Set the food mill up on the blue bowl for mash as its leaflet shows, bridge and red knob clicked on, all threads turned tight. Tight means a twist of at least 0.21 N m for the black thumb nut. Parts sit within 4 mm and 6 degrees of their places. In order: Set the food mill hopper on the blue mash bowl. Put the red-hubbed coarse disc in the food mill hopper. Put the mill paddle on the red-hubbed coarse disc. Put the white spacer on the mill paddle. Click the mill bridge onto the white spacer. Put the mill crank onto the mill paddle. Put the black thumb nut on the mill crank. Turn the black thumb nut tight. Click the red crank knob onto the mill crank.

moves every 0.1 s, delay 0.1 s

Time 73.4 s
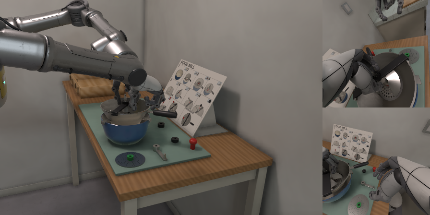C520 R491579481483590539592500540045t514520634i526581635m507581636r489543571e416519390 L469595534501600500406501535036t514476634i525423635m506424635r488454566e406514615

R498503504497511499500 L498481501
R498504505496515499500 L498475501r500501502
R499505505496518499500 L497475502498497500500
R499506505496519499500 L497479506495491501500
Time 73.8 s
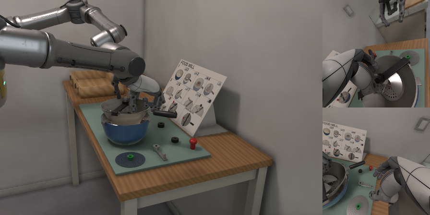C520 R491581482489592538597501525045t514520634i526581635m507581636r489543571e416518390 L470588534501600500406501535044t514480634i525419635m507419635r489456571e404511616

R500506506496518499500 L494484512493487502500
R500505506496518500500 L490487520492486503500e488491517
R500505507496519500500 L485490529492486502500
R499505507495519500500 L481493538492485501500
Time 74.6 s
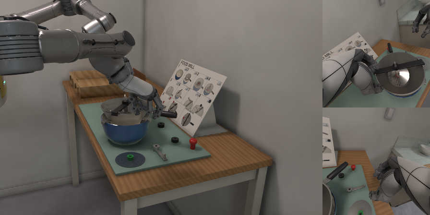C520 R493587486509595529595500470045t514520634i526581635m507581636r489543571e431523399 L459578556502598478400501497045t514480634i525419635m507419635r489457571e387504637

R500507506496519502500 L479500540492486499500
R499507506496518503500 L479500540492486499500e465503528
R499507507496518503500 L480500538493486499500
R499507506496518503500 L482500532494488499500
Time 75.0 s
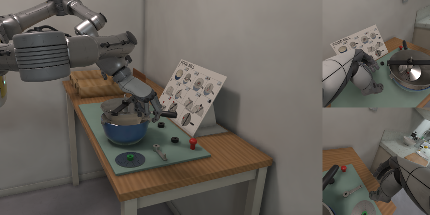C520 R494590488514597522583501444045t514520634i526581635m507581636r489543571e441527408 L450578574509594467403501476045t514480634i525419635m507419635r489457571e371505651

R500507506496518503500 L486500525495491499500
R500507506496519503500 L489500519497493499500
R500507506497519503500 L493500511498495500500
R500507506497518504500e517503529 L497500504
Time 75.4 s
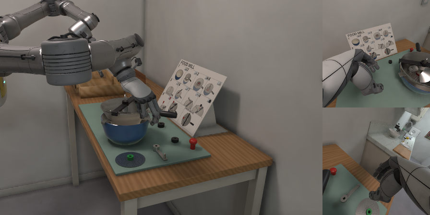C520 R494593490515598513564500423045t514520634i526581635m507581636r489543571e450532420 L444578585517591462408500461045t514480634i525419635m507419635r489457571e359507659

R500508505497518504500e515494529
R501506505498518504500e513490529
R501506506498518504500e512491529 L498499500
R501506506498518503500e511493529
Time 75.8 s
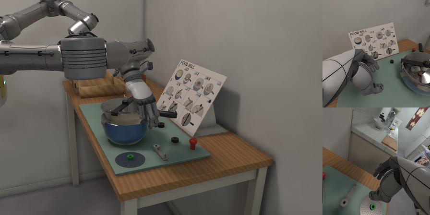C520 R495597492512599506540501408045t514520634i526581635m507581636r489543571e456531432 L444578586517591461409500459045t514480634i525419635m507419635r489457571e358507659

R501506505499518503500e509494526
R501506504499518504500e508493526
R501506504500518504500e507492526
R501506505500518503500e506493525
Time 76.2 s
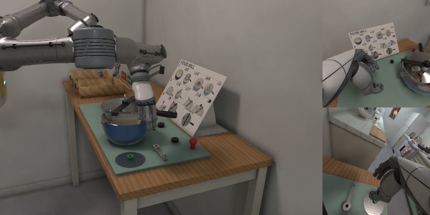C520 R496600494508600501513500401045t514520634i526581635m507581636r489543571e460527443 L444578586517591461409500459045t514480634i525419635m507419635r489457571e358507660

R501506505500518503500e505494524
R501505504501518504500e505495524
R502506504501518504500e504498521
R502506504501518503500e504498522
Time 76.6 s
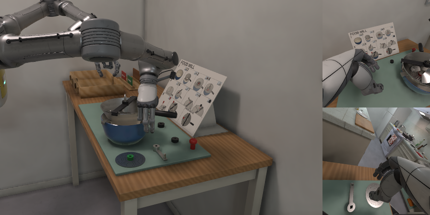C520 R497603496504600499488500401045t514520634i526581635m507581636r489543571e462524452 L444578586517591461409500459045t514480634i525419635m507419635r489457571e358507659

R501506504501518503500e503502518
R501506504502518503500e504511513
R501506504502518503500e504517509
R502506503502518503500e504517509
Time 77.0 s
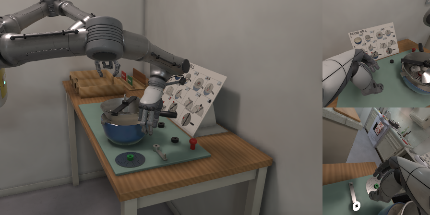C520 R498606498498600501458500409045t514520634i526581635m507581636r489543571e463525458 L444578586517591461409500459045t514480634i525419635m507419635r489457571e358507660

R501507503502518503500
R500507503503518503500
R501507503503518502500
R501506503503518502500
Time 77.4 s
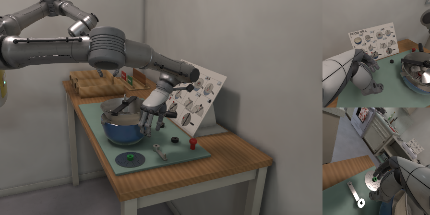C520 R499609500493600505434499425045t514520634i526581635m507581636r489543571e464531460 L444578586517591461409500459045t514480634i525419635m507419635r489457571e358507660

R501506503503518502500
R501506504503518502500
R500507504503518501500
R500507503503518501500
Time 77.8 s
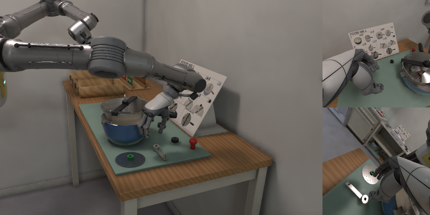C520 R500613502492599511416499446045t514520634i526581635m507581636r489543571e464537460 L444578586517591461409500459045t514480634i525419635m507419635r489457571e358507660

R500506503504518501500
R500506503504518501500
R500506503504519501500
R500506503504518500500
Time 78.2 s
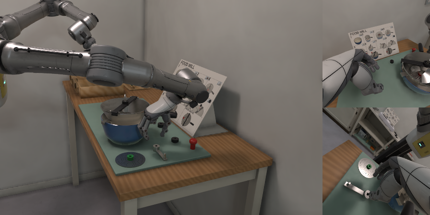C520 R500616504494598517404500471045t514520634i526581635m507581636r489543571e464543456 L444578586517591461409500459045t514480634i525419635m507419635r489457571e358507660

R500507503504518500500
R500506503504518500500
R500506503504517500500
R499504503504515499500
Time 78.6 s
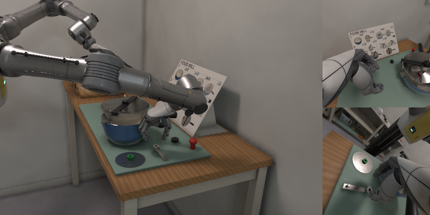C520 R501619506499597522400500496045t514520634i526581635m507581636r489543571e463547449 L444578586517591461409500459045t514480634i525419635m507419635r489457571e358507660

R498504502503512499500
R499502502502509499500
R499501501501505500500
R499499500501502500500
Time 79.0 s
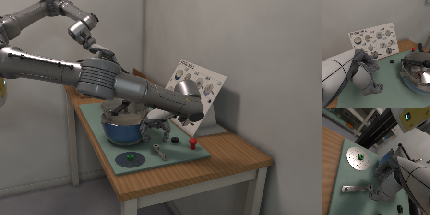C520 R502621507504596526401500517045t514520634i526581635m507581636r489543571e461548444 L444578586517591461409500459045t514480634i525419635m507419635r489457571e358507660

hold
hold
hold
R498506503t501504500i500497500m500496500
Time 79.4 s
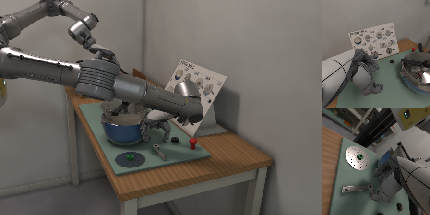C520 R502621507505596527402500520045t514520634i526581635m507581636r489543571e461548443 L444578586517591461409500459045t514480634i525419635m507419635r489457571e358507660

R499513505500499500500t501506500i500496500m500494500
R500514504t501505500i500496500
R499512503i500499500m500498499
R499510503t501511498i499495499m499495498r500500498
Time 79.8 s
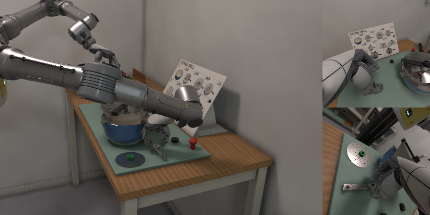C520 R502627509505596527402499519035t514525634i526577635m507576636r489543571e461552445 L444578586517591461409500459045t514480634i525419635m507419635r489457571e358507660

R499507502t500501500i500498500m499500500r500500501
R498505502t500504499i500497500m500497500r500500499
R498503502t499495501i500501501m500502501r500500501
R499501501
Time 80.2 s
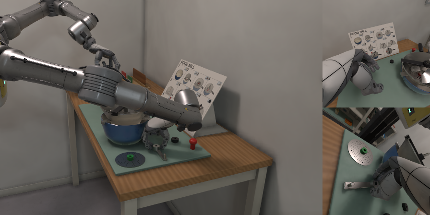C520 R502630510505596527402500519028t515530633i525575635m507573635r489543571e461554447 L444578586517591461409500459045t514480634i525419635m507419635r489457571e358507660

Ri500501500
hold
Rt500499500
Rt500502500i500499500m500498500
Rt501506500i500495500m500495500
Rt501509500i500492500m500492500
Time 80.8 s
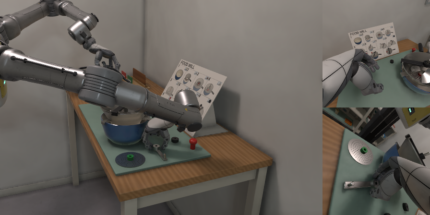C520 R502631510505596527402500519031t515527634i525575635m506574635r489543571e461554447 L444578586517591461409500459045t514480634i525419635m507419635r489457571e358507660

Rt502510500i500489500m500490500
Rt501504500i500495500m500495500
Rt500501499i500499499m500499499
Rt501512496i499495498m500496497r500500499
Rt502522492i498490496m500491495r500500497
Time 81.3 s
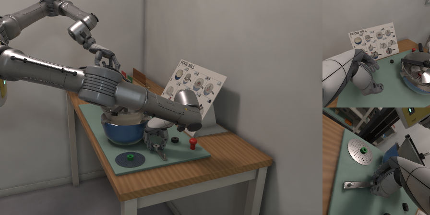C520 R502630510505596527402500519019t516532635i526568636m506567636r489543571e461554447 L444578586517591461409500459045t514480634i525419635m507419635r489457571e358507660

Rt503528489i498486495m500487494
R498493499t503527490r500500497
R498485499500498499500t502526490r500500497
R498469497500493498500t502526490m499488495r500500497
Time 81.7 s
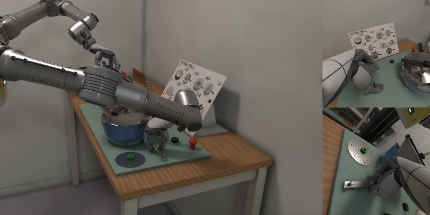C520 R502630510505596527402500519016t516535634i526568635m507566635r489544568e461554447 L444578586517591461409500459045t514480634i525419635m507419635r489457571e358507660

R497456495499488497500t503526490r500500497
R497449494499485496500t503526490r500501497
R497448495499485496500t503526490r500501497
R498449496498486497500t503526490r500501497
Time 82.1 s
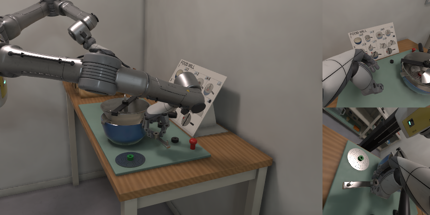C520 R502613508505596528400505503016t516535634i526568635m507566634r489544564e462543445 L444578586517591461409500459045t514480634i525419635m507419635r489457571e358507660

R498449498497487497500t503526490r500501498
R497449501497487497500t503526490
R494450505496486498500t503526490r500502499
R487454511496485498500t503526490
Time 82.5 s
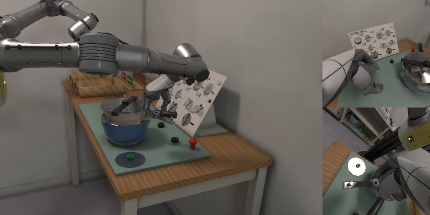C520 R502594506505596526401509486016t516535634i526568635m507566634r489545561e461531446 L444578586517591461409500459045t514480634i525419635m507419635r489457571e358507660

R480460517496485498500t503526490
R475470522496485498500t503526490e500479519
R472480525496487498500t503526490i497486495
R469489527497488498500t503526490
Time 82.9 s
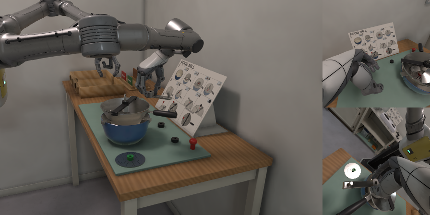C520 R496576511503597522408511464016t516535634i526568635m507566634r489547560e461520451 L444578586517591461409500459045t514480634i525419635m507419635r489457571e358507660

R468495527497489498500t503526490
R468499526498490499500t503526490
R469500526498491499500t503526490
R472500523498492499500t503526490
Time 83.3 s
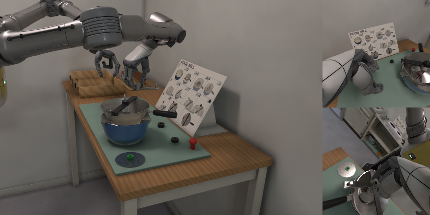C520 R481573524503598517417512445016t516535634i525568635m507566634r489547560e461517458 L444578586517591461409500459045t514480634i525419635m507419635r489457571e358507659

R476500520499493499500t503526490m499489496
R482500515499495499500t502526490
R487500509499494499500t502526490e500496514
R493499504499484498500t502526490e496483516
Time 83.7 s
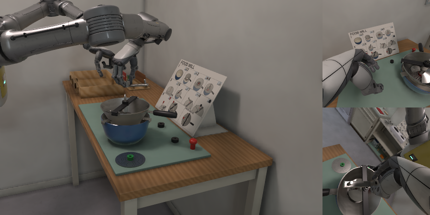C520 R470574533503599515424512437016t516535634i525568635m506566635r489547560e462516465 L444578587517591461409500459045t514480634i525419635m507419635r489457571e358507660

R497499501500471496500t502526490e491469518
R498498500499459494500t502526490e488465519
R498497500498451492500t502526490
R499497499498448492500t502526490e492481506
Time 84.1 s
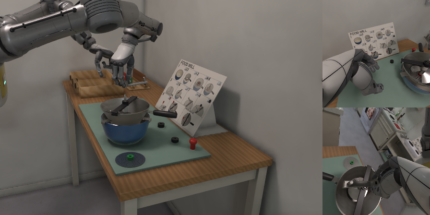C520 R469574535503599515456515411016t516535634i525568635m506566635r489547560e458504471 L444578586517591461409500459045t514480634i525419635m507419635r489457571e358507659

R500498498498447492500t502526490
R500499498499448491500t502526490
R499499499499448491500t502526490e494487483
R499497499499447491500t502526490
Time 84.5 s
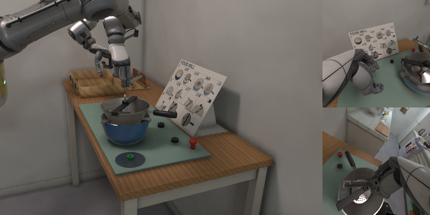C520 R469574535502599515535513407016t516535634i525568635m506566635r489547560e455497470 L444578587517591461409500459045t514480634i525419635m507419635r489457571e358507660

R498498499499447492500t502526490
R499498499499447492500t502526490
R499498499499448491500t501526490
R499498499500453492500t501526490
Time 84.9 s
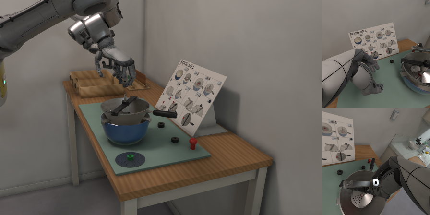C520 R469574535502599514593504462016t516535634i525568635m506566635r489547560e452494456 L444578587517591461409500459045t514480634i525419635m507419635r489457571e358507660

R499499499499461494500t501526490
R499501499496473496500t501526490
R499503501493482497500t501526490
R499504502491487497500t501526490
